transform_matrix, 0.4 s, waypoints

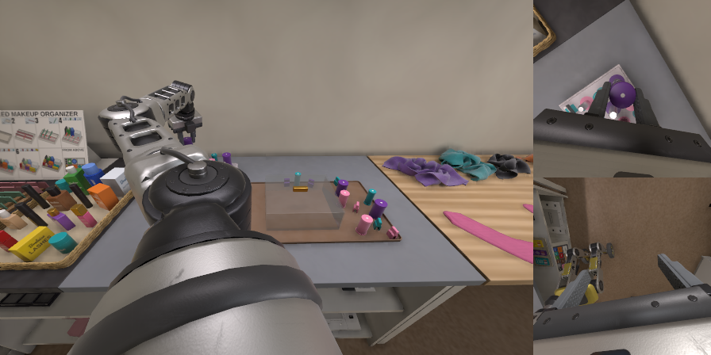R 281 -412 1223, 0 0 -100, 0 -100 0, 110. L -22 841 970, -16 34 -93, 90 43 0, 37. Base. Head 71 36. Camera 68 83 1275, 26 77 -58, 95 -32 0
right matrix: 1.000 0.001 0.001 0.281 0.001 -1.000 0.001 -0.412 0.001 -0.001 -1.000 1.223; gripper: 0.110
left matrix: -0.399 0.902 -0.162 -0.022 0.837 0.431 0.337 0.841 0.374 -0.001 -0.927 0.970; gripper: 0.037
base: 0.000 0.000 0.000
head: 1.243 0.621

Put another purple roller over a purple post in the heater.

right matrix: 1.000 0.001 0.000 0.281 0.001 -1.000 0.000 -0.412 0.000 0.000 -1.000 1.223
left matrix: -0.421 0.892 -0.168 -0.030 0.825 0.453 0.337 0.846 0.376 0.003 -0.926 0.966; gripper: 0.000
